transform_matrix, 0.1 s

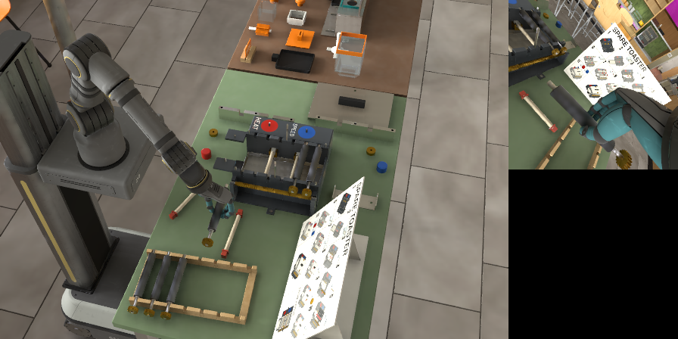R 460 -153 215, -15 -3 -99, 99 5 -15, 17, tips 12 24 105, 17 53 106, 3 53 106. Base. Camera 823 -992 1458, -19 61 -77, 96 26 -3
matrix: -0.053 0.987 -0.150 0.460 0.998 0.050 -0.028 -0.153 -0.020 -0.151 -0.988 0.215; gripper: 0.017; thumb: 0.012 0.024 0.105; index: 0.017 0.053 0.106; middle: 0.003 0.053 0.106
base: 0.000 0.000 0.000

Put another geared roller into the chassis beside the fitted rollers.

matrix: -0.039 0.993 -0.107 0.490 0.999 0.036 -0.032 -0.071 -0.028 -0.109 -0.994 0.216; gripper: 0.002; thumb: 0.014 0.040 0.100; index: 0.017 0.041 0.102; middle: 0.003 0.047 0.104
